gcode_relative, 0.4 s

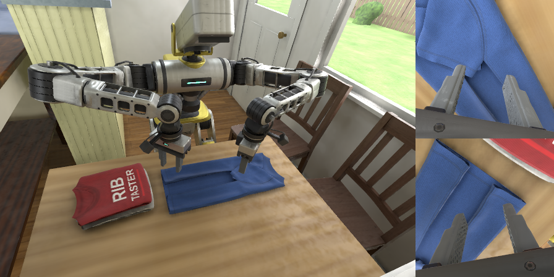R 365 -153 886, 0 0 -100, -68 -73 0, 45. L 422 84 885, -1 0 -100, 68 -73 -1, 46. Base. Camera 833 -240 1395, -71 31 -64, 33 94 9

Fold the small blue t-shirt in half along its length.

T1 G91 G1 X-12.4 Y2.5 Z4.8 A0.0 B-0.1 C11.6 S41.5
T2 G91 G1 X8.8 Y-12.1 Z5.3 A0.1 B-0.3 C-12.1 S42.4
